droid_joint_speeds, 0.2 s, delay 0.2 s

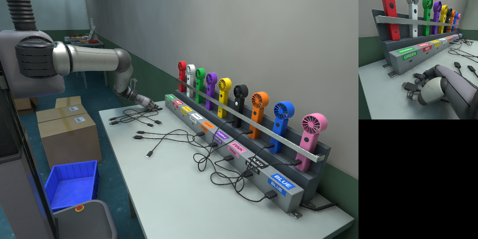R joints 86 -15 48 72 49 84 16, 542 107 811, 70 23 -68, 31 -95 0, 12, tips 13 22 104, 13 58 105, 6 36 62, -8 34 55. Torso joints 773. Base. Camera 107 -941 1269, 45 78 -43, 87 -49 1

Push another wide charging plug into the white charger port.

[-0.01, -0.01, 0.00, -0.02, 0.01, 0.00, -0.02, 0.94, -0.002, 0.014, 0.001, -0.002, -0.011, 0.001, 0.000, 0.000, 0.000, 0.000, 0.000, 0.000, 0.000, 0.000, 0.000, 0.00]
